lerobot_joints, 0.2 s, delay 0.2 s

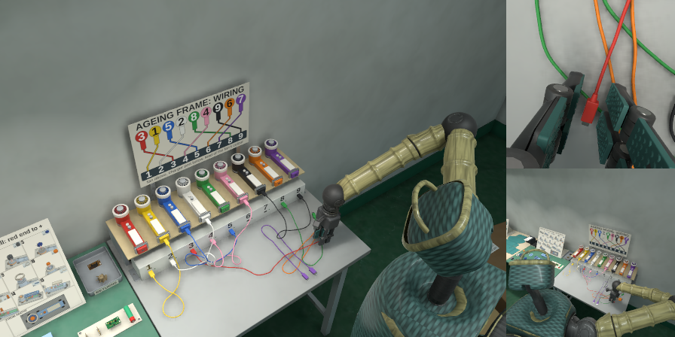R joints 121 63 33 129 83 55 -11, 542 -321 40, 3 7 -100, 95 -32 1, 26. Torso joints 668. Camera -10 711 1464, 49 -54 -68, -73 -69 2
{"j1.pos": 121.0, "j2.pos": 63.2, "j3.pos": 33.1, "j4.pos": 128.6, "j5.pos": 83.3, "j6.pos": 54.9, "j7.pos": -11.3, "grip.pos": 23, "t1.pos": 668.2}

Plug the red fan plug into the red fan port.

{"j1.pos": 119.3, "j2.pos": 63.9, "j3.pos": 32.9, "j4.pos": 128.1, "j5.pos": 82.3, "j6.pos": 52.2, "j7.pos": -11.8, "grip.pos": 23, "t1.pos": 668.3}
